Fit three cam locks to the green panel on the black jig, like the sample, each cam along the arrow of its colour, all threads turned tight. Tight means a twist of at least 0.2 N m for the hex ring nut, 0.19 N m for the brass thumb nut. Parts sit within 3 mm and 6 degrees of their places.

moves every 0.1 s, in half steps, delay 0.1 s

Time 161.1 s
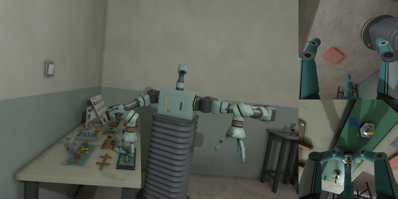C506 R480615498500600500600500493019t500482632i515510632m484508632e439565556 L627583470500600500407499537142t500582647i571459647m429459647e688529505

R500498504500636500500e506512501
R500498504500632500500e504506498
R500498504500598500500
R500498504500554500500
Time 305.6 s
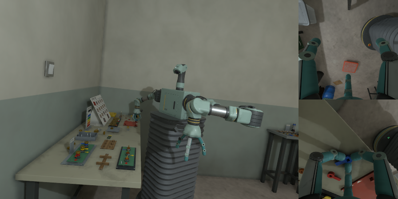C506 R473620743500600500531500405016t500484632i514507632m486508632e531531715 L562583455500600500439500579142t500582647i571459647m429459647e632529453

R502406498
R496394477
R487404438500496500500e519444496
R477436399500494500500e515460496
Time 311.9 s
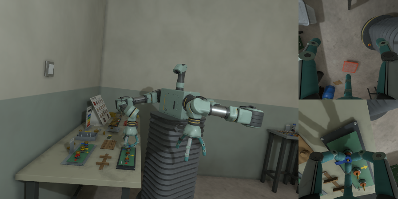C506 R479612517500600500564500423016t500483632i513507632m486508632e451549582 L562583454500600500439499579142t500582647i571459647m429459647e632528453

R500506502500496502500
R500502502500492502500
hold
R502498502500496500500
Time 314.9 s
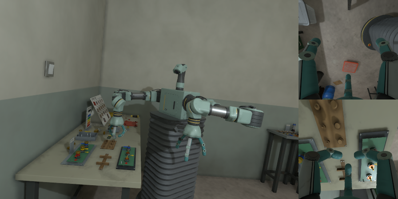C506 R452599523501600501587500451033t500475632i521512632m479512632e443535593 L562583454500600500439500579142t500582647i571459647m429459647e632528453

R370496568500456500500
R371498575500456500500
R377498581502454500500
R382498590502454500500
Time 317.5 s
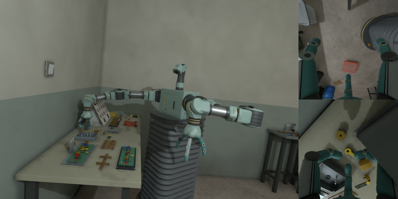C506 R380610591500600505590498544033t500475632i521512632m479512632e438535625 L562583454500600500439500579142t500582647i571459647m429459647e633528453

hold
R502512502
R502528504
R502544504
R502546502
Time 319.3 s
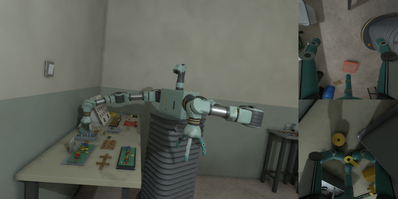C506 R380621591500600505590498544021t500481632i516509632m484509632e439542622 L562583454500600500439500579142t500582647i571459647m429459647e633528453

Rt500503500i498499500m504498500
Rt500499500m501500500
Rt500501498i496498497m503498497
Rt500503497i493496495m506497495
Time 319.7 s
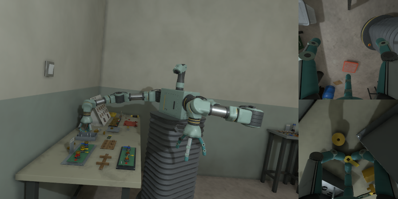C506 R380621591500600505590498544018t500482632i515508633m486508633e439542622 L562583454500600500439500579142t500582647i571459647m429459647e633528453

R502488502t500505497
R502466502t500504498m506497497
R502434502
R504400500
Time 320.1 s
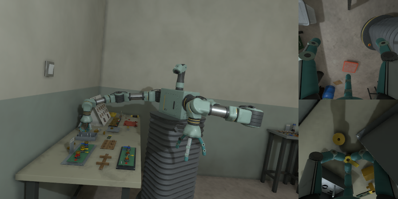C506 R380618591500600505590498544016t500483631i514508632m486508631e439541622 L562583454500600500439500579142t500582647i571459647m429459647e633528453

R516392482500502500500
R538406446500504500500
R560440408
R573470383502504500500
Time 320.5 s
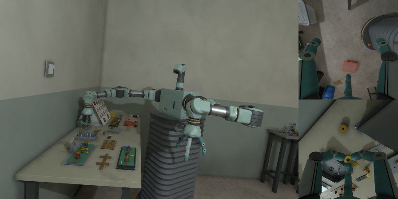C506 R383601585500600505591498542016t500483631i514507632m486507632e438530626 L562583455500600500439500579142t500582647i571459647m429459647e633528453

R580490374502504500500
R582498370500506500500
R582498372498506500500
R582498374498506500500
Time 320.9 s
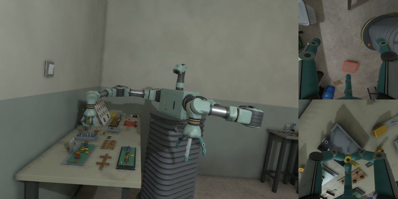C506 R396599562500600506592498540016t500483631i514507632m486507632e438528617 L562583454500600500439500579142t500582647i571459647m429459647e633528453

R588498379
R593498383500504500500
R601498388500506498500
R606498395
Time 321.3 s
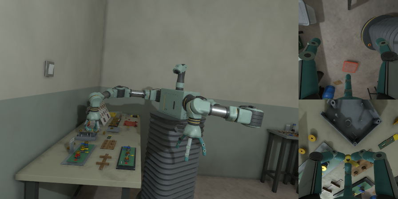C506 R412599540500600506593498537016t500483631i514507632m486507632e440528602 L562583454500600500439500579142t500582647i571459647m429459647e633528453

R613498402498506500500
R618496410498504500500
R624496415498506500500e532514427 Le492502497
R625496419
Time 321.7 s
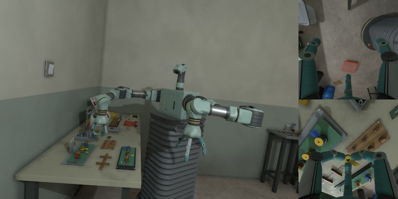C506 R431599522500600505594498534016t500483631i514507632m486507632e445528589 L562583454500600500439500579142t500582647i571459647m429459647e633528453

R629498421500506500500
R629498423
R633498428500506500500
R634498434
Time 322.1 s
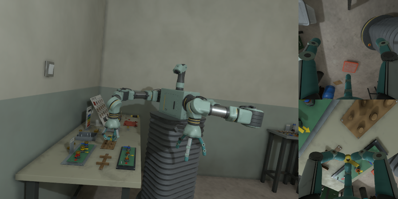C506 R454599507500600506595498531016t500483631i514507632m486507632e452530576 L562583454500600500439500579142t500582647i571459647m429459647e633528453

R630504452498506500500
R619516477
R589528498500504500500
R550536505
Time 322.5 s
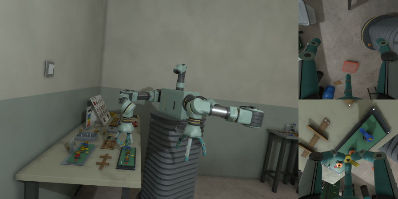C506 R476601498500600505596498528016t500483631i514507632m486507632e460532564 L562583454500600500439499579142t500582647i571459647m429459647e632528453

R517530506
R504518502
R500504502
hold
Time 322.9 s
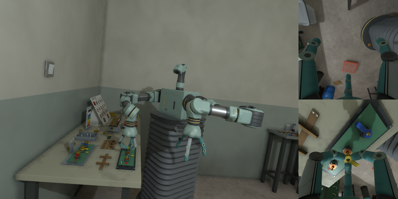C506 R480607498501600506596498527016t500483631i514507632m486507632e462536563 L562583454500600500439500579142t500582647i571459647m429459647e632529453

hold
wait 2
R498496504
hold
hold
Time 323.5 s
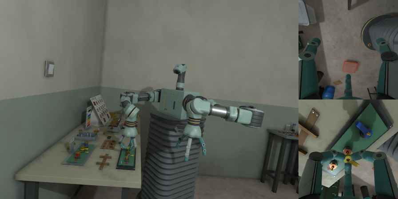C506 R480606498501600506596498528016t500483631i514507632m486507632e462536563 L562583454500600500439499579142t500582647i571459647m429459647e632528453

hold
R502506504500502500500
R502516504500504500500
R502524504
R502522502
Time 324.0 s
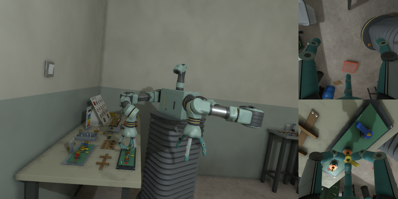C506 R480608499501600506596498527016t500483631i514507632m486507632e462537563 L562583454500600500439499579142t500582647i571459647m429459647e632528453

R502514502
hold
hold
hold
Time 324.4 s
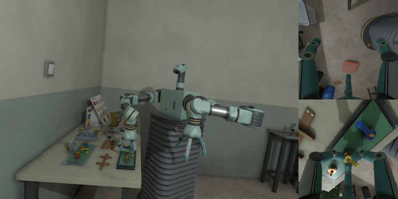C506 R480611498501600506597498526016t500483631i514507632m486507632e462539563 L562583454500600500439499579142t500582647i571459647m429459647e632528453

R500502504
R500506504
R500510504
R502508502
R502506502500496500500
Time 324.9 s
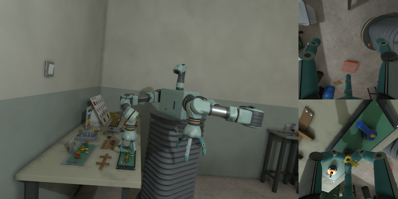C506 R480612499501600506597498526016t500483631i514507632m486507632e462540563 L562583454500600500439499579142t500582647i571459647m429459647e632528453

R502502504498492500500
R500498504
hold
hold
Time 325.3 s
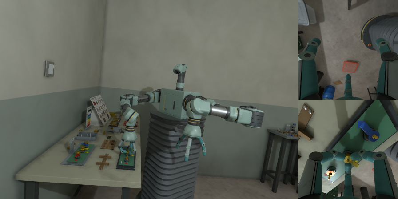C506 R480613499501600505596498529016t500483631i514507632m486507632e462541563 L562583454500600500439499579142t500582647i571459647m429459647e632528453

Rt500502499i496498497m505497497
Rt500501500i498499499m502499499
Rt500499500i501500500m499500500
Rt500498500i502501500m498501500
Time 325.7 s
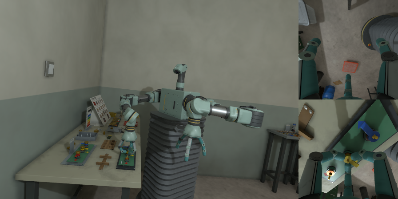C506 R480613499501600505596498529017t500483632i514508632m486507632e462541563 L562583454500600500439499579142t500582647i571459647m429459647e632528453

Rt500497500i503502500m497502500
Rt500496500i504502500m497502500
Rt500495500i505503500m495504500
hold
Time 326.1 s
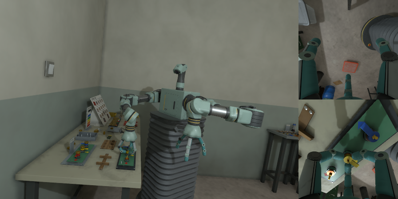C506 R480613499501600505596498529023t500480632i517509632m483509632e462541563 L562583454500600500439499579142t500582647i571459647m429459647e632528453

Rt500498501i502502501
Ri501501501m499501501
R502494502
R502480502
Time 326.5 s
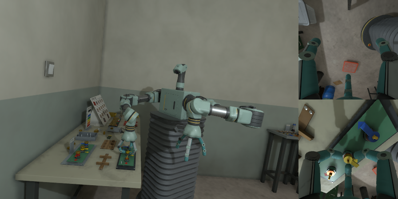C506 R480613499501600505596498529032t500476633i521512633m479512632e462541563 L562583454500600500439499579142t500582647i571459647m429459647e632528453

R501460506
R498432518500498500500
R492416537
R482430576500496500500e447460563
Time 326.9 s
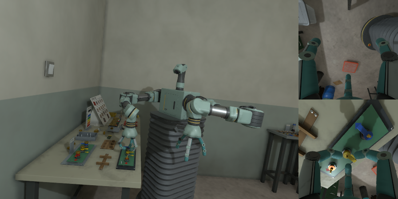C506 R480606500501600505595498530032t500476633i521512633m479512633e461537564 L562583454500600500439499579142t500582647i571459647m429459647e632528453

R471460616500494500500e432482591
R465488641500494500500
R462494647498494500500
R464500647500494498500
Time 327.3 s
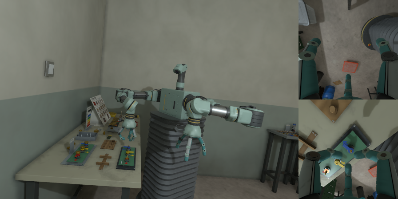C506 R475599519500600504594499533032t500476633i521512633m479512633e450531579 L562583454500600500439499579142t500582647i571459647m429459647e632528453

R466500645500492498500
R466498643
R466498645500494500500
R464498647500494500500
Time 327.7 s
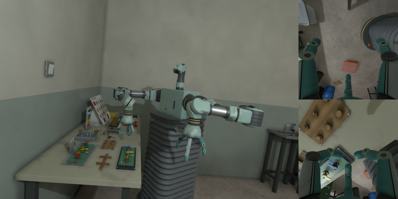C506 R469599545500600503593498536032t500476633i521512633m479512633e440531603 L562583454500600500439499579142t500582647i571459647m429459647e633528453

R464498647500492500500
R464498645500492500500
R464498645
R464498645502494498500
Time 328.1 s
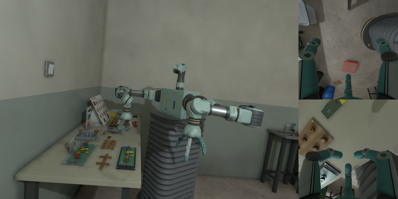C506 R462599574500600503591499541032t500476633i521512633m479512633e439529638 L562583454500600500439499579142t500582647i571459647m429459647e633528453

R464498645500494498500
R466498645500492500500
R468498645500494500500
R472498646500494500500
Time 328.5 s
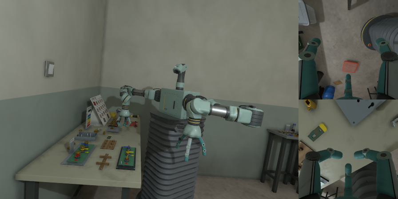C506 R457599596501600503590498544032t500476633i521512633m479512633e445528660 L562583454500600500439499579142t500582647i571459647m429459647e633528453

R476498646500494500500
R482498647500492500500
R486498647500492500500
R490498648500494500500
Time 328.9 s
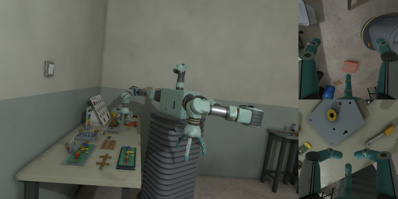C506 R453599622501600502588498548032t500476633i521512633m479512633e463529687 L562583454500600500439500579142t500582647i571459647m429459647e632528453

R494498648500494500500e633522595
R498498649500494500500e634526581
R500498649500492500500
R500498647500492500500
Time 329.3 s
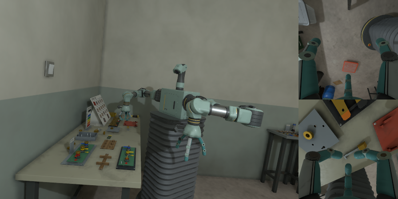C506 R452599649501600501586499551032t500476633i521512633m479512633e487532705 L562583455500600500439500579142t500582647i571459647m429459647e632528453

R500498649500492500500
R500498647500492502500e597492529
R500498649e586490521
R502498647502494502500e571492514
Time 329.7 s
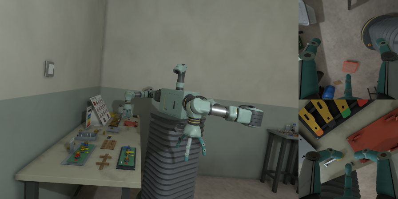C506 R452599675501600500584499555032t500476633i521512633m479512633e508533713 L562583455500600500439500579142t500582647i571459647m429459647e632528453

R502498649502494500500e557488510
R500498647500492500500e544488507
R500498647500492500500e528486505
R500496647500492500500e516486500
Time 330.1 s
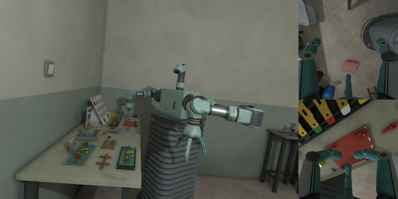C506 R453599702501600500582499558032t500476633i521512633m479512633e520531715 L562583455500600500439500579142t500582647i571459647m429459647e632528453

R500496649500492500500e502490500
R502502647500492500500e488494499
R503512641e476502495
R502534609502494502500
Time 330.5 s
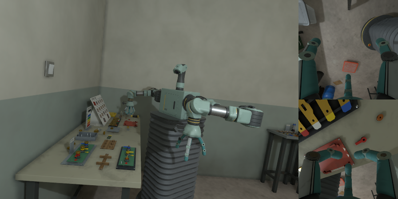C506 R453599728501600499579500562032t500476633i521512633m479512633e521529715 L562583455500600500439500579142t500582647i571459647m429459647e632529453

R500554572502496502500
R500558534
R500542514
R502520502
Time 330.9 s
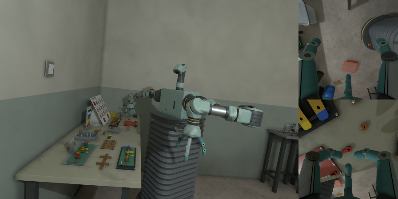C506 R453608740501600500577500563032t500476633i521512633m479512633e516533714 L562583455500600500439500579142t500582647i571459647m429459647e632529453

hold
hold
R504498500
hold
R504500500
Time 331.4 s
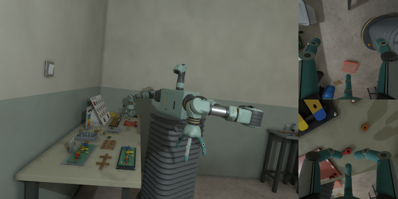C506 R453610740500600500577500563032t500476633i521512633m479512633e516534714 L562583455500600500439500579142t500582647i571459647m429459647e632529453

R504512500
R504528500
R504542500500502500500
R502548498e496532496
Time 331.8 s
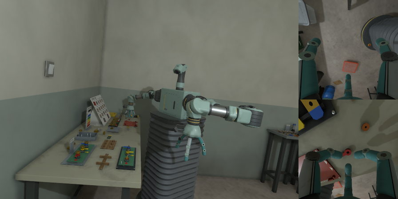C506 R453614741500600500578500563032t500476633i521512633m479512633e516535714 L562583455500600500439500579142t500582647i571459647m429459647e632529453

R504542498
R502530500
R504514500
R502504500
